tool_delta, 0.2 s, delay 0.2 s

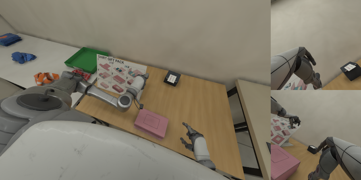R 276 572 89, -13 77 62, 16 -61 78, 52, tips 11 4 134, 16 97 136, 7 47 80, -11 44 72. L 72 478 395, 41 62 67, -31 78 -54, 17, tips 16 -28 122, 17 -74 124, 7 -47 81, -11 -43 71. Base. Head 21 56. Camera 706, 0 83 56, 100 0 0

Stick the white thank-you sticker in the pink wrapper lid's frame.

R488480482500500500499t500500500i500500500m500500500r500500500 L553495581503499500501t500500500i500500500m500500500r500500499 B500500500
